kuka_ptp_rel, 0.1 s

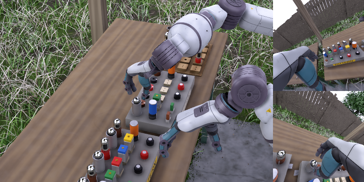R joints 143 8 -101 65 -110 95 -83, 945 28 141, 3 -2 -100, 72 -69 4, 41, tips 21 29 152, 35 89 155, 9 91 154. L joints 135 63 -62 84 77 -91 18, 799 496 308, 0 0 -100, -100 0 0, 119, tips 22 14 152, 30 -130 154, 6 -130 154. Torso joints 282. Base. Camera 935 1223 1062, 1 -79 -61, -100 0 -2

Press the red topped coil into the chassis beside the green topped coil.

R: PTP_REL {A1 0.83, A2 2.66, A3 0.16, A4 3.15, A5 0.09, A6 0.05, A7 -0.78}
R: GRIP(48.4)
L: PTP_REL {A1 -0.03, A2 0.09, A3 0.03, A4 0.00, A5 0.06, A6 0.04, A7 -0.06}
